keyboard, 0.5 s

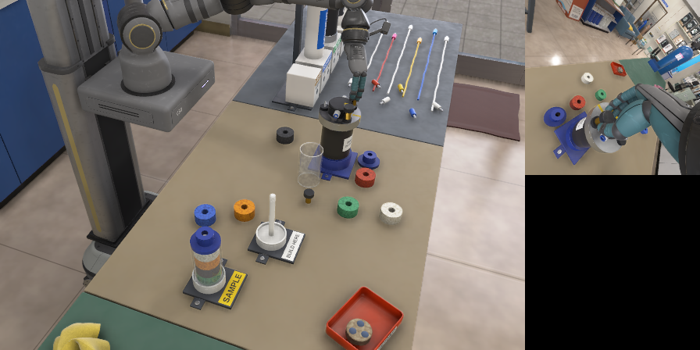R 232 627 1017, 0 100 0, -7 0 -100, 23, tips 14 21 104, 18 56 107, 3 56 106. Base. Camera 830, 1 66 75, 100 -1 0

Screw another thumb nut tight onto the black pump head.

> a2 f1 s1 i1 q52 z9 thumb 0 -2 0 index 0 6 0 middle 0 5 0
